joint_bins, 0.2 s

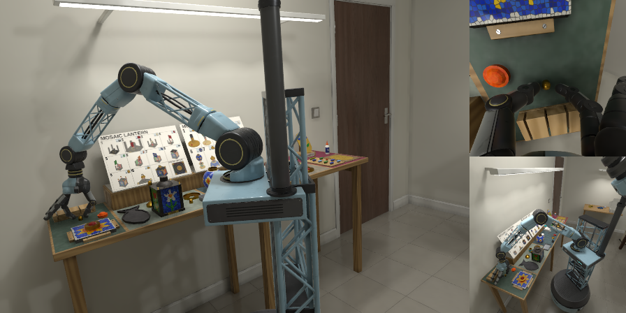R joints 25 51 11 83 -8 43 -38, 824 -223 30, 8 4 -100, 90 43 9, 28, tips 0 -27 176, 30 125 157, 0 24 178, -30 125 156. Torso joints 520. Base. Camera 20 1085 502, 5 -98 -20, -100 -4 -9

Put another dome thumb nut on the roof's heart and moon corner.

128 129 128 128 128 127 128 46 128 128 128 128 128 128 128 128 128 128 128 128 128 128 128 128
